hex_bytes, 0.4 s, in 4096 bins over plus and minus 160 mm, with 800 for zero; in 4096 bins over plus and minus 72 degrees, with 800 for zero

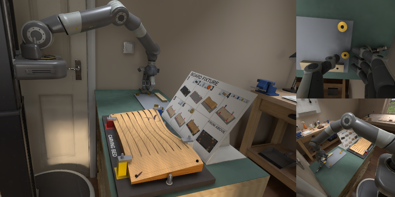R 39 348 1292, 0 100 0, -32 0 95, 34, tips 0 -30 176, 30 28 178, 0 28 178, -30 28 178. Base. Camera 407, 3 32 95, 100 -9 0

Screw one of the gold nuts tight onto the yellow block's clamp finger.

7E87F68C2800800800C70800800800800800800800800800800800800800800800
